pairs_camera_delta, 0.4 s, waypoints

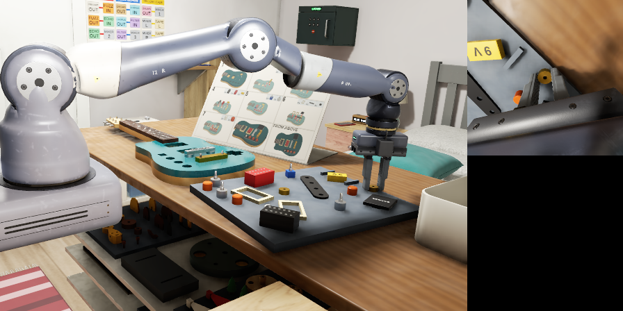R 320 66 1040, -5 96 26, 100 4 5, 23. Base. Camera 354, 4 -96 -26

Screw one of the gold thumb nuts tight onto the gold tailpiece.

position x=+0 y=-6 z=-1 rotation rx=+0.0 ry=+0.0 rz=-0.1 grip=-9 | base forward=+0 left=+0 turn_left=+0.0
